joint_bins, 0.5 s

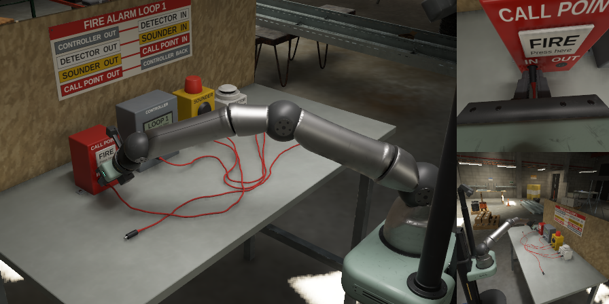R joints -34 60 6 49 -48 41 64, 761 418 50, 71 1 -70, 1 -100 0, 12. Torso joints 462. Camera -379 1215 857, 58 -67 -47, -75 -66 0

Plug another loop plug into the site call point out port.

128 129 128 127 128 129 129 74 128
